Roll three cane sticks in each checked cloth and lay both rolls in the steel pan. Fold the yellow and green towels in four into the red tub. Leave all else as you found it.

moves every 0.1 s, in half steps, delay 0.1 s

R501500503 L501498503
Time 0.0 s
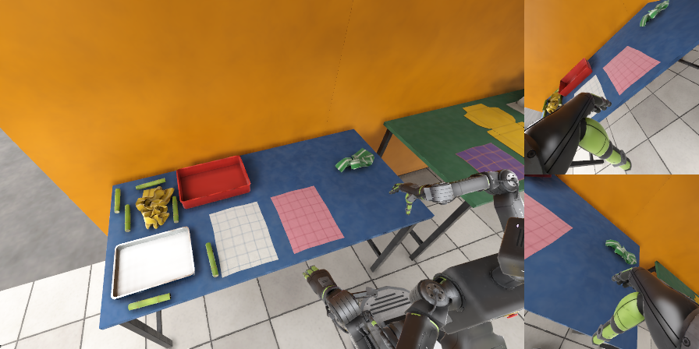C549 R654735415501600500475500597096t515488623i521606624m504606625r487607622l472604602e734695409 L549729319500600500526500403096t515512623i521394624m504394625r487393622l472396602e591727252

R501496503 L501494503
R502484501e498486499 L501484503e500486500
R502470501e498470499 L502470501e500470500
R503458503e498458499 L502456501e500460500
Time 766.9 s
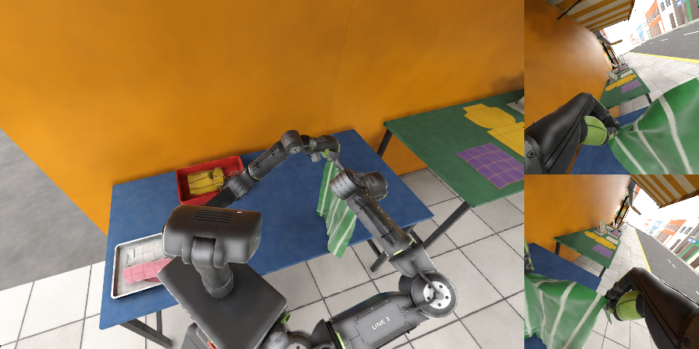C549 R585667377517595528592474531000t515542624i522550626m505547625r487547622l473549610e590651293 L568674423546589503422542454000t512459624i521453625m504450626r487453622l473451609e472694404

R479520494499502502500e500498500 L479518494499502504500
R471520493e496484500 L471522493498500506500
R465518491e494478500 L467520491498500506500
R463518490i496481491e494480500 L465520491
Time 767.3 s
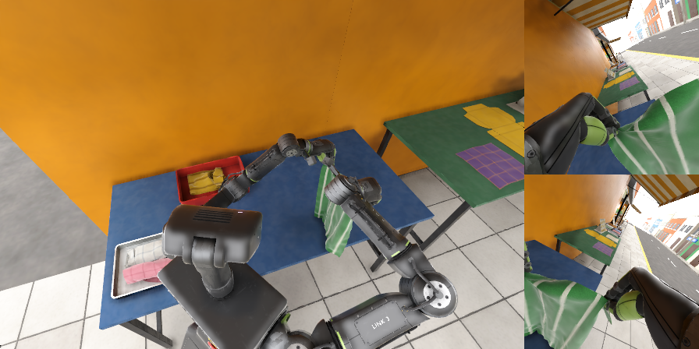C549 R580673376517595527592475530000t515542624i522550626m505547625r487547622l473549610e590649293 L563679422543590502421539453000t513459624i521453625m504450626r487453622l473451609e468699405

R463516490499500502500e493478502 L463518490497500503500
R463516490499500504500e490476503 L461518491496500505500
R459514490499500504500e488470504 L461516491495500507500
R455516489499500504500e486472508 L456518491497500507500
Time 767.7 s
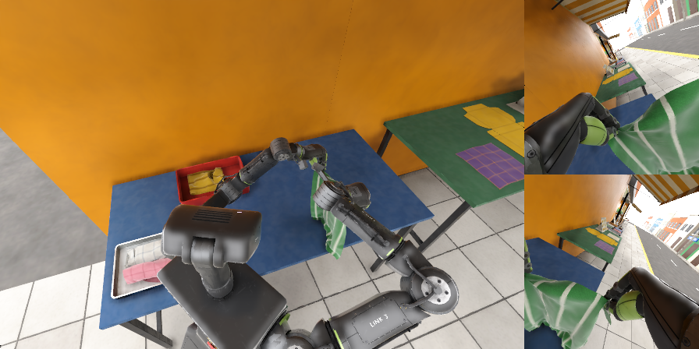C549 R573676374516595527592476530000t515542624i523550626m505547625r487547622l473549610e588645293 L556683420541591500420537453000t513459624i521452625m504450626r487453622l473451609e463702406

R455514489e483470511 L455514489498500506500
R455518489499500504500e482474512 L455516489496500505500
R457520490e485484516 L457518490496500505500
R457522490499500504500e485486518 L461522491498500506500
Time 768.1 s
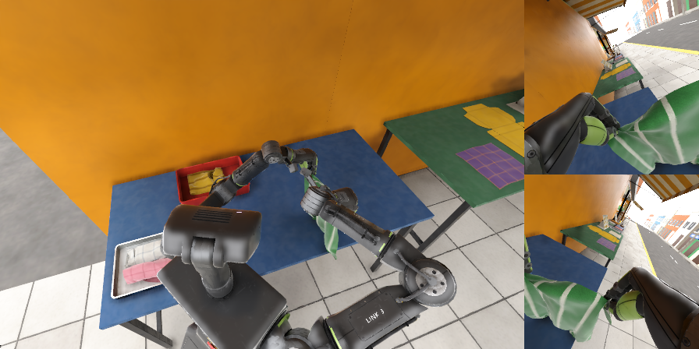C549 R564680372513596526593479530000t515542624i523550626m505547625r487547622l473549610e585639295 L547687419537593498418532452000t513459624i521452625m504450626r487453622l473451609e456705407

R459524490499500504500e483484517 L460526493498500506500
R461524491499500504500e484490519 L461528491
R461526491e487496523 L461528491499500504500
R461530489499500504500e484494524 L463528490498500506500
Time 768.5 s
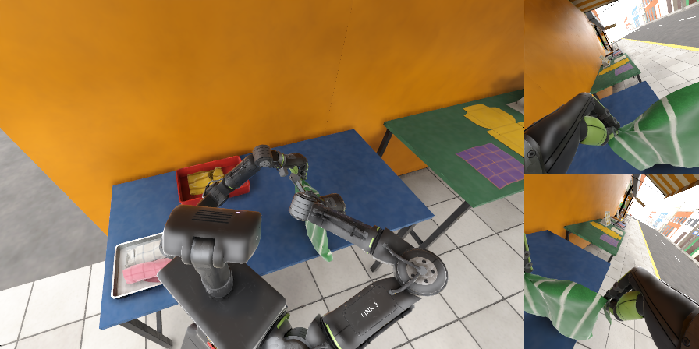C549 R554687370511596526593481531000t515542624i523550626m505547625r487547622l473549610e580636300 L537694417534594496417528451000t513459624i521452625m504450627r487453622l473451609e446711406

R463534490e481488522 L465532491496502505500
R466534489499500502500e482496523 L466536489
R466538489499500502500e487508527 L466540489499500504500
R466540487499500504500 L466540489
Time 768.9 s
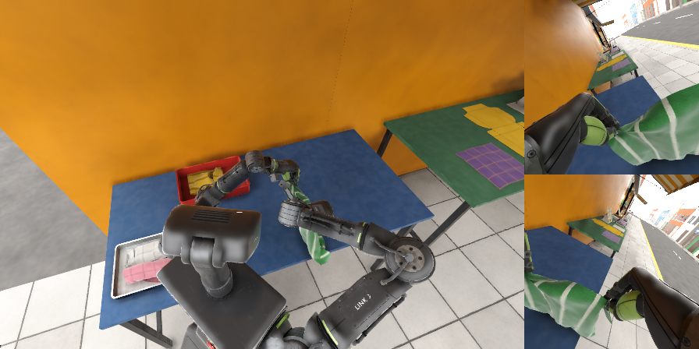C549 R546695369509596525594483531000t515542624i523550626m505547625r487547622l473549610e576635306 L529702415532595494416525451000t513459624i521452625m504450627r487453622l473451609e437716404

R468542488 L468542490499500504500
R468542488499500502500 L470542488499500504500
R470540488499500502500 L472540489499500504500
R472538489499500502500 L472538489499500504500
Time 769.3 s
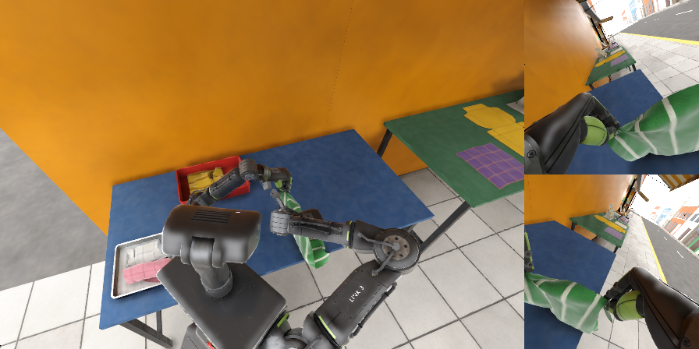C549 R539704367507597525594485531000t515542624i523551626m505547625r487547622l473549610e573639313 L522712413529595493416522451000t513459624i521452625m504450627r487453622l473451609e428720400

R474536490 L474536490499500504500
R476532491 L476534489
R478532489 L478532489499500502500
R478530489e484514524 L478530489
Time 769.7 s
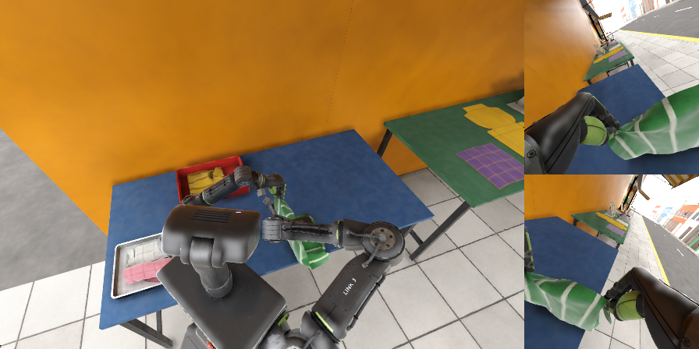C549 R533711365507597524594486531000t515542624i523551626m505547625r487547622l473549610e571643318 L517719412528596492416521451000t513459624i521452625m504450627r487453622l473451609e421722397

R478530489e482514523 L480530492499500502500
R480528490e482518523 L480530492499500502500
R482528491e485520522 L482528491499500502500
R482528491 L482526491499500502500
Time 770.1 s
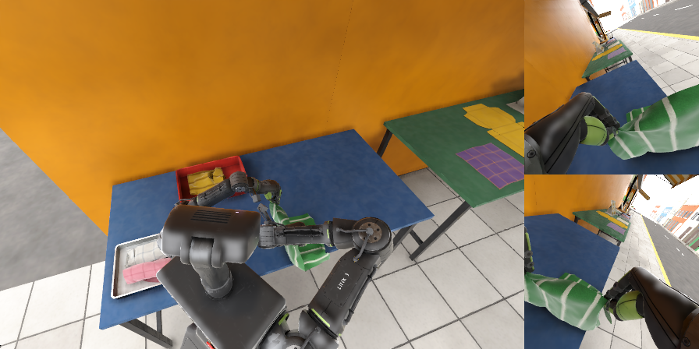C549 R529718364507597524594486531000t515542624i523551626m505547625r487547622l473549610e567647323 L512726410527596491415519450000t513459624i521452625m504450627r487453622l473451609e414724393

R485526490 L485526490
R486522492 L487522490499500502500
R491512495 L491512495
R498504495
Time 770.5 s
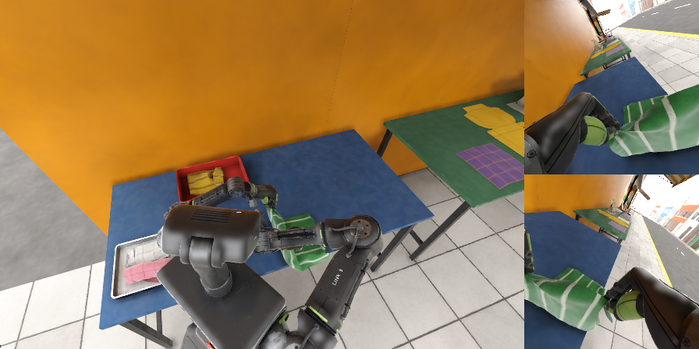C549 R525724363507597524594486531000t515542624i523551626m505547625r487547622l473549610e564651327 L508732409526596491415518450000t513459624i521452625m504450627r487453622l473451609e409725390

hold
hold
hold
hold
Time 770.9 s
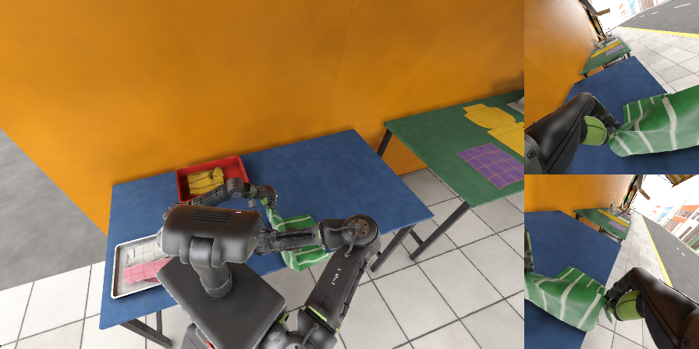C549 R525725362507597524594486531000t515542624i523551626m505547625r487547622l473549610e564651328 L508733409525596491415518450000t513459624i521452625m504450627r487453622l473451609e408725390

hold
R501498496
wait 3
R511500500499500502500 L509500499
R520506504 L519504501499500502500
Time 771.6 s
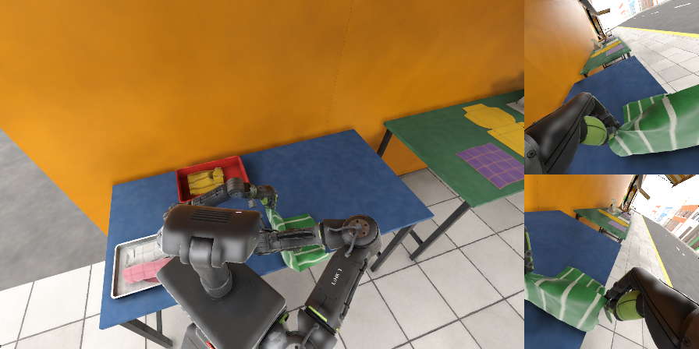C549 R525725362506597524594486531000t515542624i523551626m505547625r487547622l473549610e565651327 L508733409525596491415518450000t513459624i521452625m504450627r487453622l473451609e409725390

R526510504499500504500 L525508503
R528514505 L525510503499500502500
R530516505500500504500 L525510503
R530518505500500504500 L526512504499498502500
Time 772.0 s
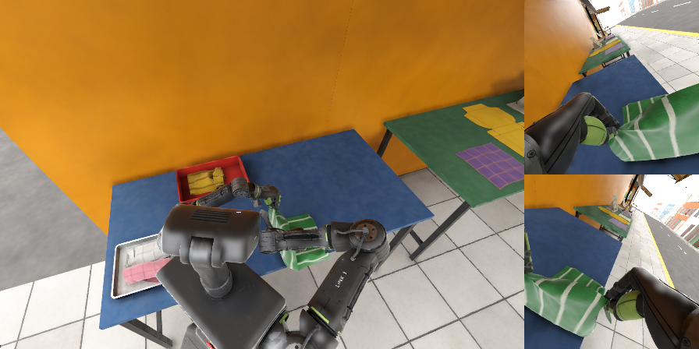C549 R530727363505597523594488531000t515542624i523551626m505547625r487547622l473549610e568652324 L513735410524596490415516450000t513459624i521452625m504450627r487453622l473451609e413726390

R532522506499500504500 L528516505
R534526507498500506500e531524476 L530520505499500502500
R538530508498500506500e539540470 L534522507499500504500
R541536510500500506500e538538470 L536526507
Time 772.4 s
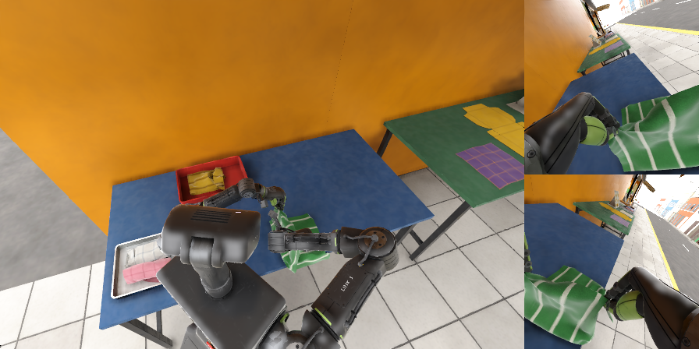C549 R538734366500598522595493532000t515542624i523551626m505547625r487547622l473549610e577659318 L519740412523597489415514450000t513459624i521452625m504450627r487453622l473451609e422729391

R543538510500500506500 L538528508499500502500
R543540510498500506500 L538532508499500504500
R542542508498500506500 L538532508
R542542508499500508500 L538530508499500502500
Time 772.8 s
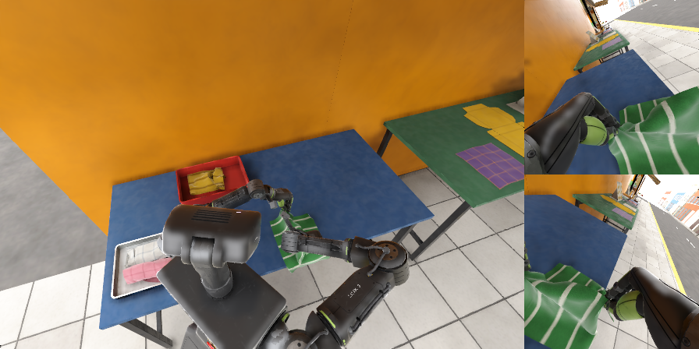C549 R547743368496598520595498532000t515542624i523551626m505547625r487547622l473549610e582664312 L528747414520597487414511449000t513459624i521452625m504450627r487453622l473451609e429731390

R544542509499500508500e518518477 L540532507499500504500
R545542511497500507500 L544534509498500506500
R545544511497500507500 L544536509498500506500
R548544510499500508500 L543536510499500504500
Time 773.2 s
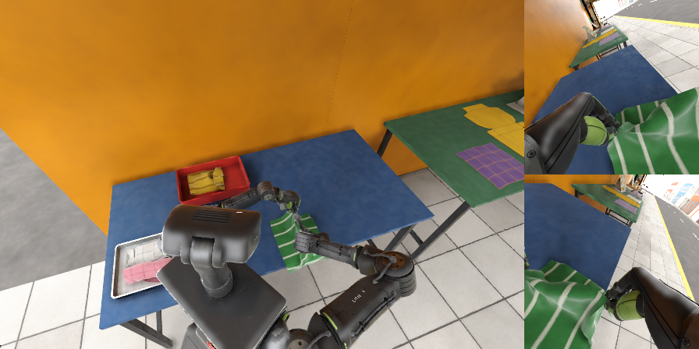C549 R557753371490598518595504532000t515542624i523551626m505547625r487547622l473549610e586669307 L537755416517597485414507449000t513459624i521452625m504450627r487453622l473451609e439731390

R544540509499500508500 L539534509499500504500
R538536508496500509500 L534530507498500506500
R532532506497500507500 L528528505498498506500
R528528506500500506500e501514496 L524526505499498504500
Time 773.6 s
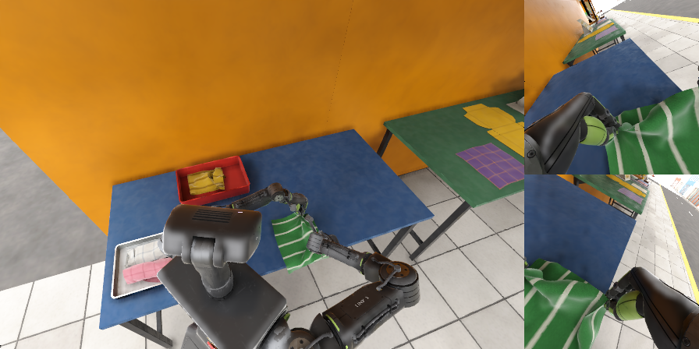C549 R565761373484597516594510532000t516542624i523551626m505547625r487547622l473549610e588673304 L544762418514598483414503450000t513459624i521452625m504450627r487453622l473451609e446731390

R521526506500500506500 L520524504499500504500
R517524505498500506500 L514524503
R510522502499502504500 L508522501
R504522500499500504500 L504520500
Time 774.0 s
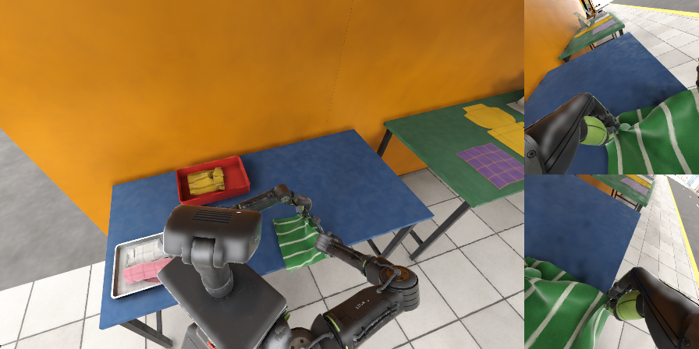C549 R570767374479597515594515532000t516542624i523551626m505547625r487547622l473549610e588676303 L549768419511598482414500449000t513459624i521452625m504450627r487453622l473451609e452730389

R503520499499500502500 L503518499
R501516498 L500516500
R498510499500500500500 L500510500
R498502499
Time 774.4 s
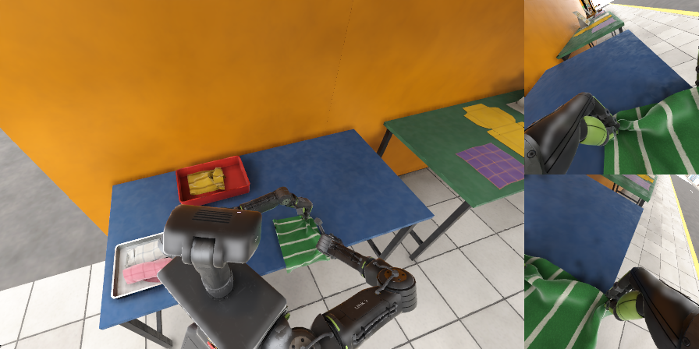C549 R571773374477596515593517531000t516542624i523551626m505547625r487547622l473549610e588680303 L550773420511598482414500449000t513459624i521452625m504450627r487453622l473451609e453731388

L499498497
hold
hold
hold
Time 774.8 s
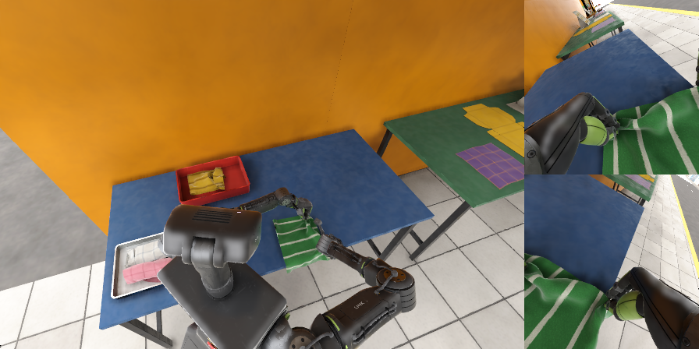C549 R571773374477596514593517531000t516542624i523551626m505547625r487547622l473549610e588680303 L550773420511598482414500449000t513459624i521452625m504450627r487453622l473451609e453731387

hold
R498498499
L498498499499500502500
hold
hold
